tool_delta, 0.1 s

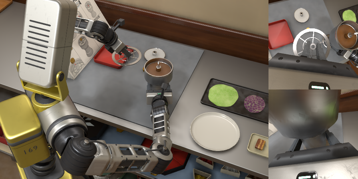R 69 1168 1192, 0 17 99, 100 0 0, 74. L -70 1041 1273, 48 83 29, 52 0 -85, 21. Base. Camera 1250, -2 71 71, 100 3 0

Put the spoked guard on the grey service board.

R500500500500500500490 L469496543503500496480 B500500500
